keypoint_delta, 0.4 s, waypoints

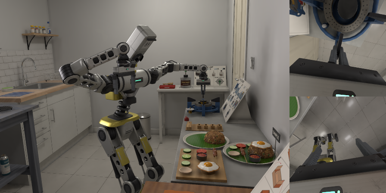R -109 209 1259, 0 100 0, -66 0 -75, 110. L 477 396 2071, 0 100 0, -98 0 21, 7. Base. Camera 534, -1 19 98, 100 4 0

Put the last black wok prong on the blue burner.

R501500500 L500503500507500498493500501
